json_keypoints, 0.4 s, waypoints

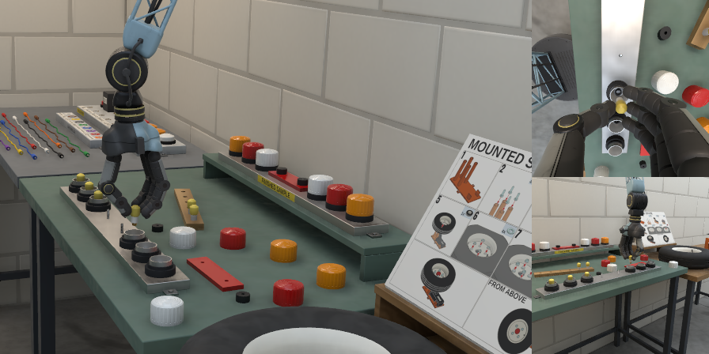R 444 -60 957, 6 -1 -100, 97 -25 6, 15, tips 0 -19 176, 30 13 177, 0 19 179, -30 15 177. Camera -478 -1518 1448, 64 73 -24, 76 -65 5
{"arm": {"points": [436.2, -57.9, 1076.3, 426.9, -55.2, 955.5, 460.4, -63.9, 957.7], "thumb": [0.0, -18.8, 175.5], "index": [30.3, 12.5, 176.6], "middle": [0.0, 19.2, 178.7], "ring": [-30.3, 14.7, 176.5]}}

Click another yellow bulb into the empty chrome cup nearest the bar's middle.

{"arm": {"points": [431.4, -57.0, 1047.6, 432.5, -55.9, 927.2, 451.9, -60.9, 929.0], "thumb": [0.0, -15.2, 174.4], "index": [30.3, 12.7, 176.4], "middle": [0.0, 11.7, 175.8], "ring": [-30.3, 15.7, 177.2]}}
